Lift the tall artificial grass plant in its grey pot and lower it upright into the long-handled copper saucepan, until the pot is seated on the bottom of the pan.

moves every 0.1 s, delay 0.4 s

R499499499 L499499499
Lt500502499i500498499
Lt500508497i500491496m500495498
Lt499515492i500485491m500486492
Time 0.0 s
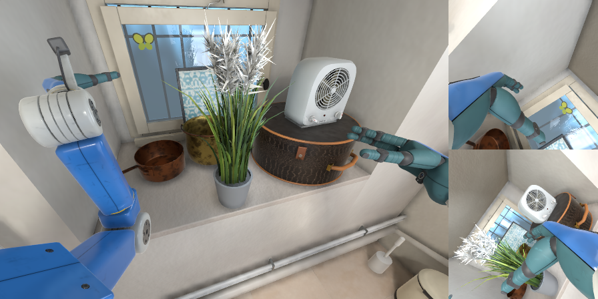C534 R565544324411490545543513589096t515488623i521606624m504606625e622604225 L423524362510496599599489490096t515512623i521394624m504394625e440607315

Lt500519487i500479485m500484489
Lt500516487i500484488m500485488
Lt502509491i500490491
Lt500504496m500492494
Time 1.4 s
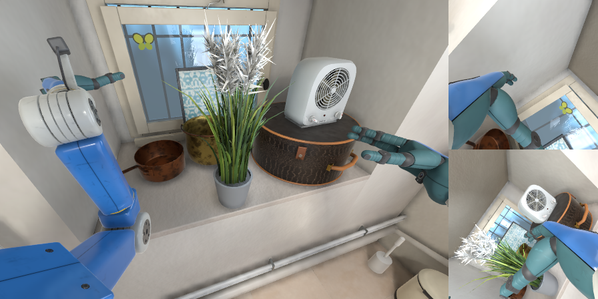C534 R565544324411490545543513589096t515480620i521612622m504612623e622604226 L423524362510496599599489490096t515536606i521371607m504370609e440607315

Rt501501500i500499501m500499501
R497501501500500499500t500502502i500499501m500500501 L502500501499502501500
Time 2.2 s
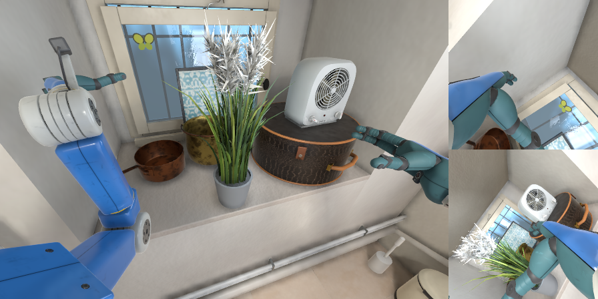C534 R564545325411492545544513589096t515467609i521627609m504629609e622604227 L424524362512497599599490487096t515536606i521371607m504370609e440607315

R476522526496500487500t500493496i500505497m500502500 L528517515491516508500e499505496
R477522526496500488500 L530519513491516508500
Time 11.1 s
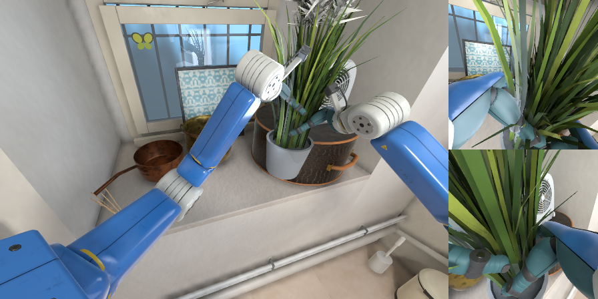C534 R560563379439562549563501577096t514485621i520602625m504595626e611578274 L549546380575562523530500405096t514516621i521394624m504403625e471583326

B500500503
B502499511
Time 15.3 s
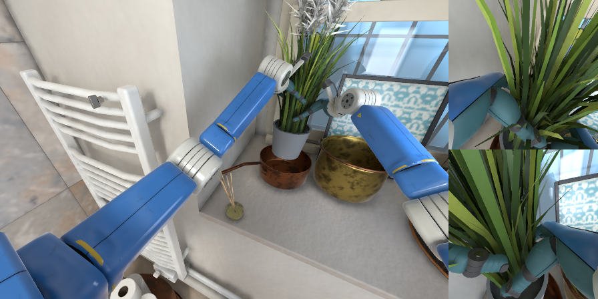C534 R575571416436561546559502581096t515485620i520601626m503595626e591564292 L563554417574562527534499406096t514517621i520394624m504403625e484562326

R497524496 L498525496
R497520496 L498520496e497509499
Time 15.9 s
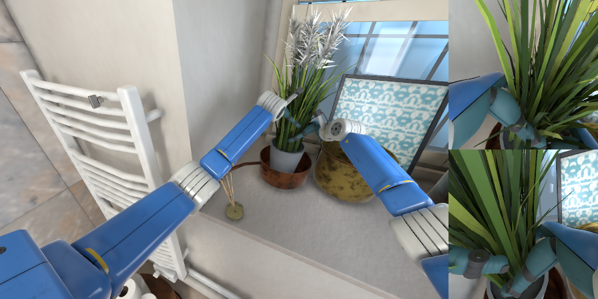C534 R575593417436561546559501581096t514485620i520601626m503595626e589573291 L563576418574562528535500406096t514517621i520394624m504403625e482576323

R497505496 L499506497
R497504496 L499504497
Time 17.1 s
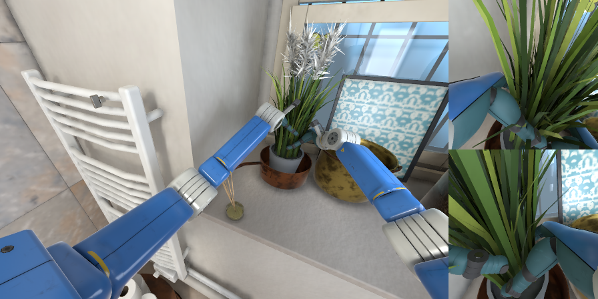C534 R575600418436561546559501581096t514484620i520602625m504595626e588577291 L563583418574561528535500407096t515518620i520394624m504403626e481581323

R504496493t500493496i502518489 L494494495t501512490
R507493491t498500500i501511493m501508496 L490491494t500504496i501491492m500488492
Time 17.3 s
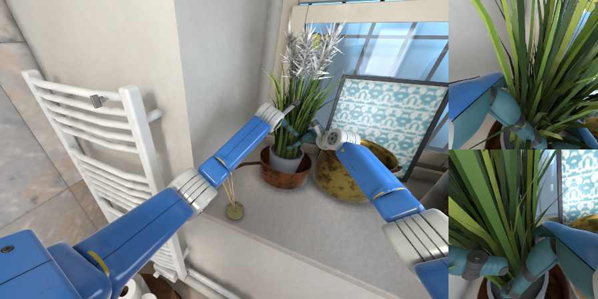C534 R575600417436561546558500581096t514482619i520603625m503596626e588577291 L563584418574562528536500407096t515520619i520393624m504402626e481581323

R511488487t499504502i501503497 L485487492i500499498e485503504
R514484484i500497501e516506489 L481484489t500498502e481504505
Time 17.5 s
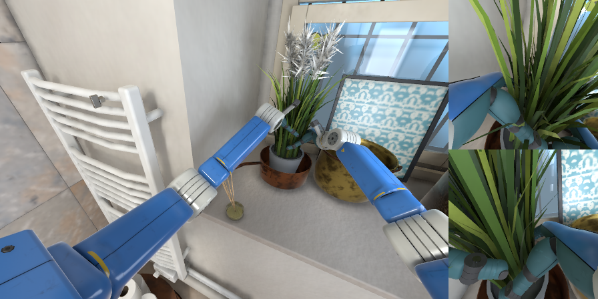C534 R575600417436561546558501581096t517476617i520608623m503606624e588577291 L563584418574562528535500406096t514524617i520386621m504391623e481581323

R517481478 L477481485i500501501
R519478473i500498501 L474478480
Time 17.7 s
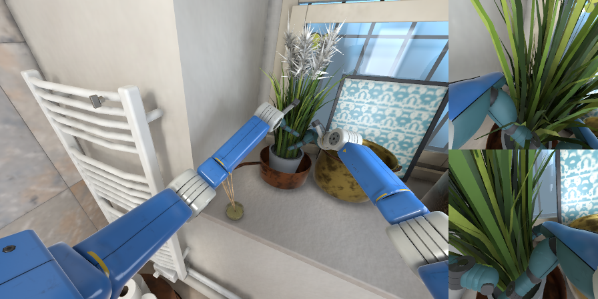C534 R576600416436561546558501581096t515471614i521619617m503618619e589577291 L562583417574562528535500406096t515534610i521375611m504379616e480581323

R520477468 L471477475
R519478465 L472478472i500501500
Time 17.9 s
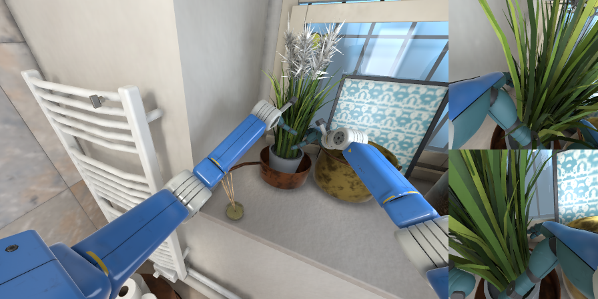C534 R579597414436562546558500581096t515475616i521621616m504618618e592578289 L559580416574562528536500407096t515532611i521374611m504375613e477583324

R515481466 L477482471
R510486469 L482486473
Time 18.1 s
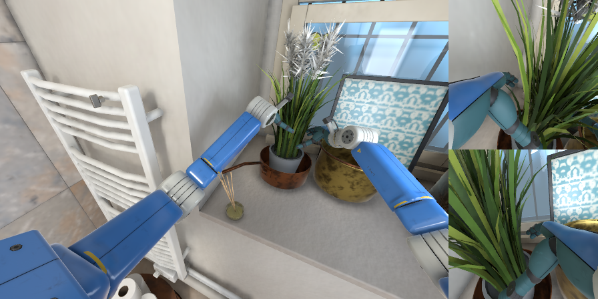C534 R582594410436562546558500581096t515475616i521618617m504618618e596579286 L554577413574562528536500407096t515531611i521375611m504375613e473584325

R505491475 L487491477
R502495480500500500500 L491494482
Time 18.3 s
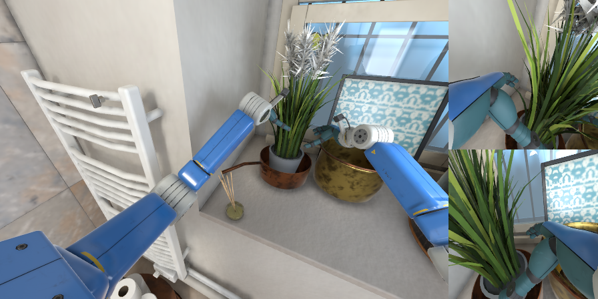C534 R587589404436562546559500581096t515475616i521618617m504618618e603581281 L549572408574562528536500407096t515531611i521375611m504375613e468587325

R500497488 L495497490
R499498495 L498498496
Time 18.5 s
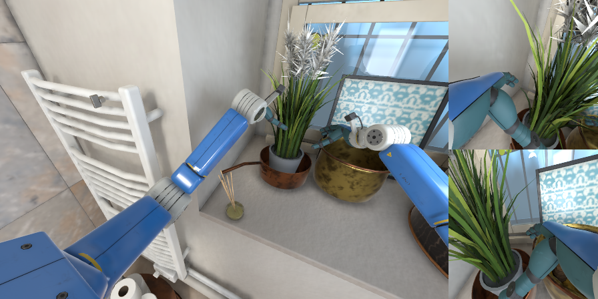C534 R589586398436562546559500581096t515475616i521618617m504619618e609582276 L545569403574562528536500407096t515531612i521376611m504375613e465589325

hold
hold
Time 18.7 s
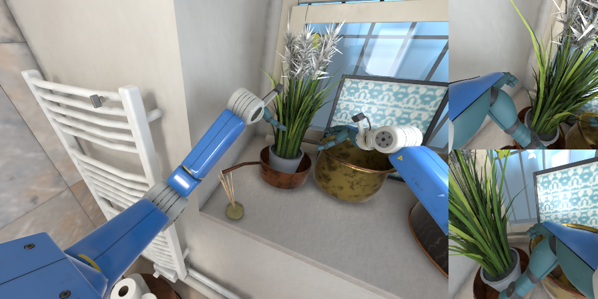C534 R590584393436562546559500581096t515475616i521618617m504619618e612583272 L542567398574562528536500407096t515531612i521376611m504375613e462591324

hold
hold
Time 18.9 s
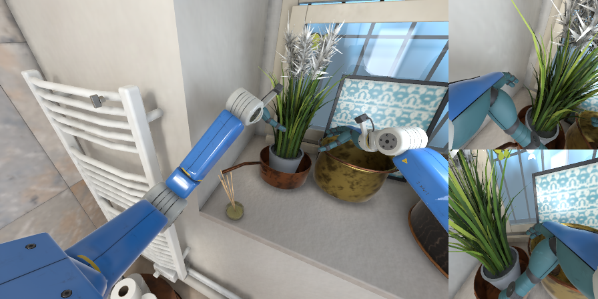C534 R591584391436562546559500581096t515475616i521618617m504619618e614583270 L542567397574562528536500407096t515531612i521376611m504375613e462592324

R498498499
hold
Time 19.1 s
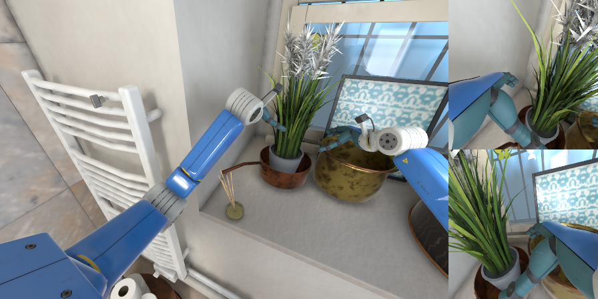C534 R591584391436562546559500581096t515475616i521618617m504619618e614583270 L542567397573562528536500407096t515531612i521376611m504375613e462592324

R498499499
hold
hold
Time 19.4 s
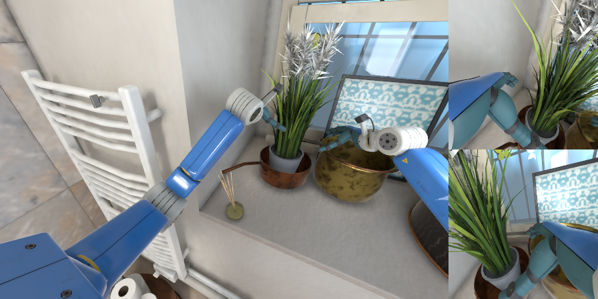C534 R591584391436562546559500581096t515475616i521618617m504619618e614583270 L542567397574562528535500406096t515531612i521376611m504375613e462592324

hold
L499499498
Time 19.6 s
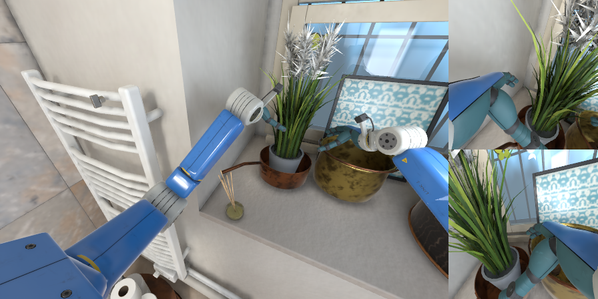C534 R590584391436562546559500581096t515475616i521618617m504619618e614583270 L542567397574562528535500406096t515531612i521376611m504375613e462592324

hold
hold
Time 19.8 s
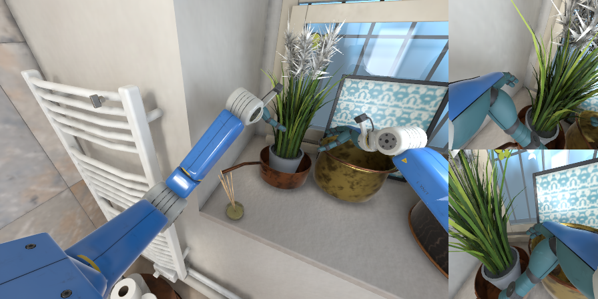C534 R590584391436562546559500581096t515475616i521618617m504619618e614583270 L542567397574562528535500406096t515531612i521376611m504375613e462592324

hold
hold
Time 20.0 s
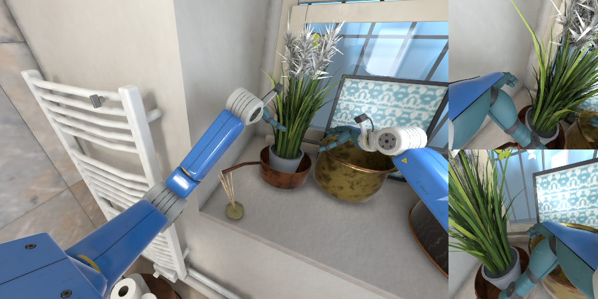C534 R590584391436562546559500581096t515475616i521618617m504619618e614583270 L542567397574562528535500406096t515531612i521376611m504375613e462592324

hold
hold
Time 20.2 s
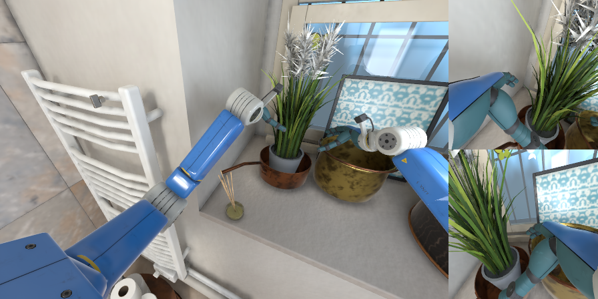C534 R590584391436562546559500581096t515475616i521618617m504619618e614583270 L542567397574562528535500406096t515531612i521376611m504375613e462592324

done
